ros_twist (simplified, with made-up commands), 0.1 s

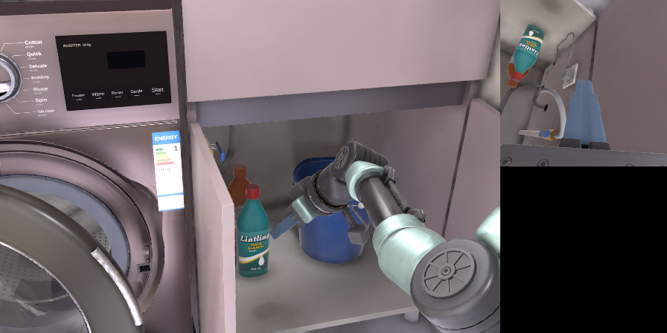R 524 -93 468, 62 -19 -76, 21 98 -7, 0. Camera 172 592 973, 46 -77 -44, -86 -52 0

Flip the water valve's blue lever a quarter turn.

twist: {linear: {x: 0.049, y: -0.033, z: 0.021}, angular: {x: -0.04, y: -0.18, z: -0.09}}
gripper: {position: 0.000}
